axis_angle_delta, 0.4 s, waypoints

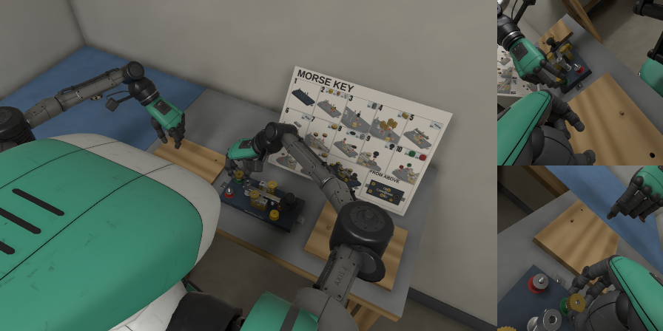R 521 82 47, 0 0 -100, -4 100 0, 12, tips 15 33 124, 27 62 125, 2 58 124, -10 43 56, -22 41 51. L 502 300 93, 0 0 -100, 6 100 0, 15, tips 15 -25 124, 15 -68 126, 6 -43 74, -10 -40 66, -21 -39 59. Base. Camera -45 -220 849, 58 28 -77, 44 -90 1

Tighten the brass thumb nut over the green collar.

right position: -0.1 0.2 0.0; rotation: 0.03 -0.05 -1.00 3.9; gripper: 0.1; thumb: 1.3 3.9 -2.1; index: -0.7 -2.2 -1.0; middle: 0.3 -1.2 -0.6; ring: 0.0 0.0 0.0; little: 0.1 -0.1 0.1
left position: -0.1 0.0 0.0; rotation: -0.56 0.18 0.81 0.6; gripper: 1.5; thumb: 0.0 0.0 0.0; index: 0.1 0.1 0.0; middle: 0.0 0.0 -0.1; ring: 0.0 0.0 -0.1; little: 0.0 0.0 0.0
base: 0.0 0.0 0.0
